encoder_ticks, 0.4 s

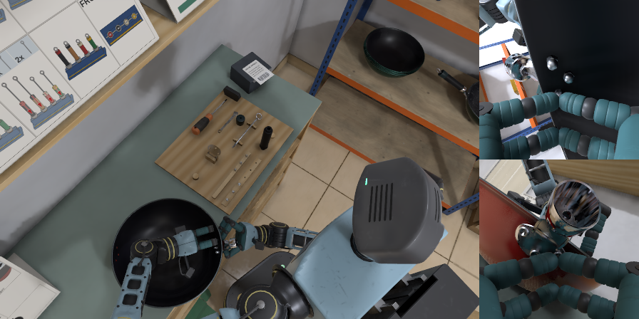R joints -22 -7 -35 88 125 -43 -92, 310 176 66, 44 84 32, 60 -54 59, 0, tips 19 -8 108, 19 7 108, -19 6 110, -19 -7 113. L joints 71 79 -108 111 -24 59 48, 313 168 84, -21 -91 -35, 35 27 -90, 0, tips 19 7 109, 19 -7 109, -19 -5 108, -19 5 108. Torso joints 726. Base. Camera 105 348 1090, 32 -34 -88, -60 -80 9
1798,1971,1649,3047,3469,1554,1006,0,19,-8,108,19,7,108,-19,6,110,-19,-7,113,2859,2951,819,3309,1772,2716,2589,0,19,7,109,19,-7,109,-19,-5,108,-19,5,108,726,0,0,2048

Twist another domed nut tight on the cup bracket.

1799,1971,1649,3046,3469,1556,1007,0,19,-6,107,19,2,105,-19,4,109,-19,-5,112,2768,2855,905,3188,1820,2919,1909,0,19,-3,100,19,8,96,-19,8,96,-19,-8,97,726,0,0,2048
